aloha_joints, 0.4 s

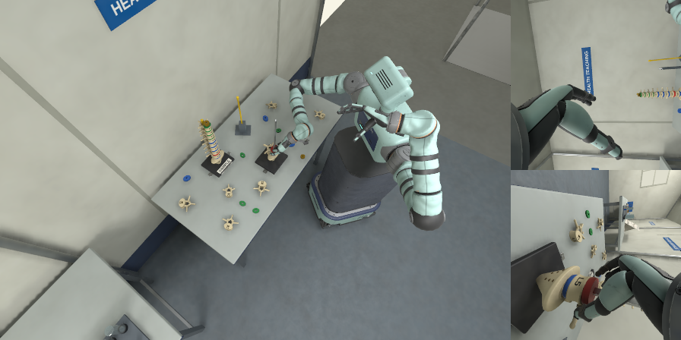R joints 65 48 -64 122 48 -105 64, 527 -127 842, 42 -49 -77, 77 64 1, 44, tips 13 0 105, 12 78 105, 5 36 61. L joints 119 88 -30 119 122 -85 23, 382 162 1367, 83 -5 -56, -23 88 -42, 81, tips 13 10 103, 18 -89 104, 3 -90 105. Torso joints 179. Base. Camera 770 598 2056, -8 -46 -89, -97 24 -4
[2.074, 1.528, -0.516, 2.071, 2.123, -1.483, 0.395, 1.00, 0.013, 0.010, 0.103, 0.018, -0.089, 0.104, 0.003, -0.090, 0.105, 1.137, 0.835, -1.125, 2.132, 0.840, -1.841, 1.114, 0.55, 0.013, 0.000, 0.105, 0.012, 0.078, 0.105, 0.005, 0.036, 0.061, 0.179, 0.000, 0.000, 0.000]

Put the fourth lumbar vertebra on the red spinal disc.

[2.073, 1.529, -0.515, 2.071, 2.123, -1.482, 0.394, 1.00, 0.013, 0.010, 0.103, 0.018, -0.089, 0.104, 0.003, -0.090, 0.105, 1.189, 0.768, -1.036, 2.192, 1.092, -2.113, 1.258, 0.55, 0.012, 0.000, 0.105, 0.013, 0.078, 0.105, 0.005, 0.036, 0.062, 0.179, 0.000, 0.000, 0.000]
